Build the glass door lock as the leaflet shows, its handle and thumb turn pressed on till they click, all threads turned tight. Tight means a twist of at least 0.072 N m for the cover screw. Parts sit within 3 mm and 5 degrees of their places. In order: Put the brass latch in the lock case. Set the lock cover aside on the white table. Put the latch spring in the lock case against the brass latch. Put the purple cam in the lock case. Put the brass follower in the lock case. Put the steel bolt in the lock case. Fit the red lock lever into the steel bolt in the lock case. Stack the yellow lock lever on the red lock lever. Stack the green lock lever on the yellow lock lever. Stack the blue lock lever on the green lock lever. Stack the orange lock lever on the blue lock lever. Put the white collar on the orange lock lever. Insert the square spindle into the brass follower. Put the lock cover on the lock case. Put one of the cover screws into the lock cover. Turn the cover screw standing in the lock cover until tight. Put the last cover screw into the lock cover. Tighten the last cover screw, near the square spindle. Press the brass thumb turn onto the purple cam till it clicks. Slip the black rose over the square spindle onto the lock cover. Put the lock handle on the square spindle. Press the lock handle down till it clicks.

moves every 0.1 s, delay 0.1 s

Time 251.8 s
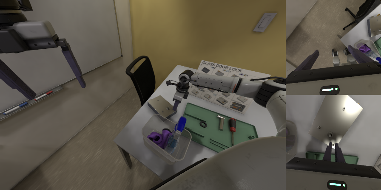C543 R557637361500600500543500590013e607552308 L433550309500600500592500540128e397494243 E477543

R500500500500445500500
R500500500500445500500
R500500500500445500500
R500500500500445500500
R500500500500445500500
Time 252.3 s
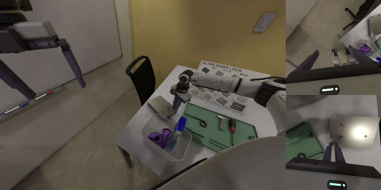C543 R557637361500600500445500583013e607552308 L433550309500600500592500540128e397494243 E477543

R500500500500445500500e500496501
R500500500500445500500
R500500500500446500500
R500500500500449500487
R501500500500468500500
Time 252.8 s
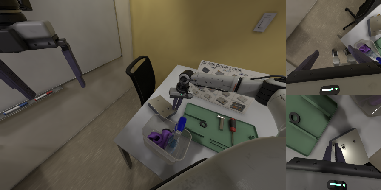C543 R557637361500600500400500497013e607551308 L433550309500600500592500540128e397494243 E477543

R500500500500489500500
hold
R501500500500500500500
hold
R501500500500504500500
R500500500500523500500
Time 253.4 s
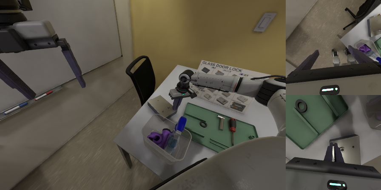C543 R557637361500600500402500478008e607551308 L433550309500600500592500540128e398494243 E477543

R500501500500543500500
R500501500500553500500
R500501500500555500500
R500501500500555500500e499499501
R500501500499554500500
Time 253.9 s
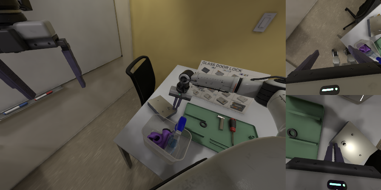C543 R557637361500600500413500550008e607552308 L433550309500600500592500540128e398494243 E477543

R500501500499554500500
R500501500500555500500
R500501500500555500500
R500501501500555500500
R500501501500555500500
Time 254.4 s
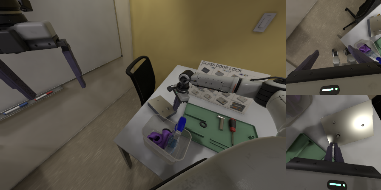C543 R557637361500600500498500600008e607552308 L433551309500600500592500540128e397495243 E477543

R500501501500555500500
R500501501500555500500
R500501501500555500500e500497501
R500501501500555500500
R500501501500554500500
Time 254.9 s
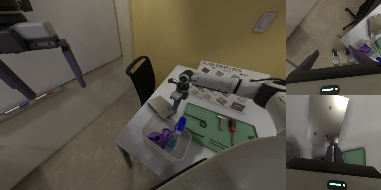C543 R557637361500600500584500553008e607553308 L433550309500600500592500540128e397495244 E477543

R500501501500554500500
R501501501500555499500
R501501501500555499500
R501501501500555500500
R501501501500555500500
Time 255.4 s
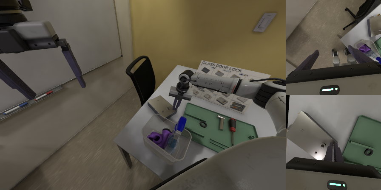C543 R557637361500600500590500456008e607553308 L433550309500600500592500540128e397494243 E477543

R501501501500555499500
R501501501500555499500
R501501501500555500500
R501501501500555500500
R501501501500551500500e499500501
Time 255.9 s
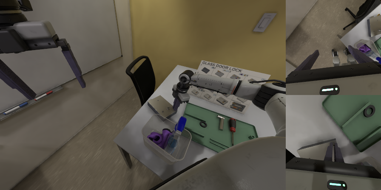C543 R557637361500600500508500400008e607555307 L433550309500600500592500540128e398494243 E477543

R501501501500532499500
hold
R501501501500502500500
hold
R501501501500500500510
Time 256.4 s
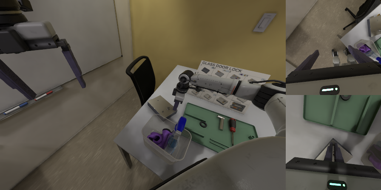C543 R557637361500600500460500408008e607555307 L433551309500600500592500540128e397495243 E477543

R501501501500499500506
hold
hold
hold
hold
R499500499500496500500
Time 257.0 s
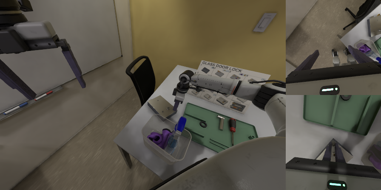C543 R557637361500600500460500408014e607555307 L433550309500600500592500540128e397495243 E477543

R499500499500477500500
R500500500500456500500
R500499501501447500500
R500499500501446500500
R500500500500445500500
